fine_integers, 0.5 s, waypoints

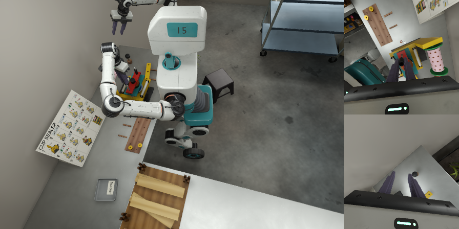R 483 -382 312, 50 0 -87, -75 -50 -43, 46. L 367 22 289, 1 0 -100, 89 -45 0, 17. Base. Camera -50 710 1209, 11 -45 -89, -99 -6 -9
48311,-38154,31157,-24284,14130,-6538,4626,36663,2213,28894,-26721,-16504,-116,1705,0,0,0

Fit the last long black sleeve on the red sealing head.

48314,-38158,31155,-24283,14130,-6539,4626,36682,2208,25674,-26726,-16521,-115,4,-5,1,0
